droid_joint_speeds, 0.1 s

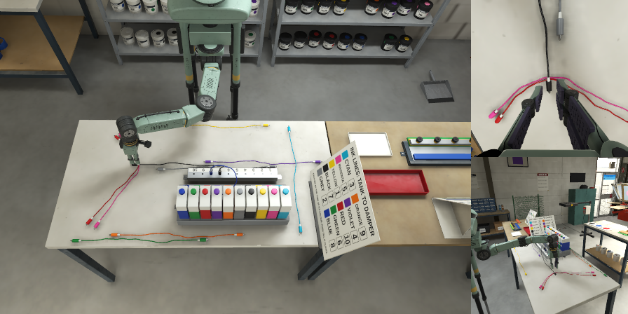R joints -1 96 75 66 -92 -102 26, 755 -349 74, 0 -8 -100, 100 -4 0, 24. Torso joints 611. Base. Camera 1556 51 1434, -51 4 -86, 3 100 3

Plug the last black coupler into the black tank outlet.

[-0.06, -0.16, 0.14, 0.13, 0.08, 0.19, -0.15, 0.80, -0.006, 0.000, 0.000, 0.00]
